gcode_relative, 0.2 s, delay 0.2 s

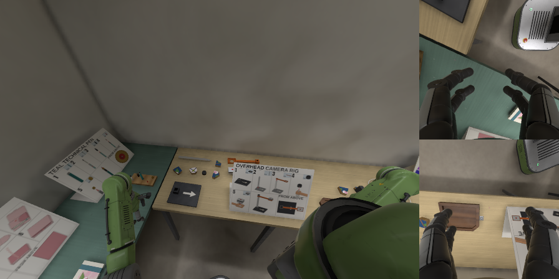R 178 -692 214, 0 0 -100, 34 94 0, 126, tips 18 -74 147, 18 74 147, -18 74 147, -18 -74 147. L 506 220 131, 0 0 -100, -100 1 0, 56, tips 18 36 147, 18 -36 146, -18 -36 146, -18 36 146. Base. Camera 114 -27 860, 73 -23 -64, -30 -95 0

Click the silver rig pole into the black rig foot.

T2 G91 G1 X0.0 Y0.0 Z0.0 A0.0 B0.0 C0.0 S56.3
M100 (base) 50.0 -2.3 -3.1
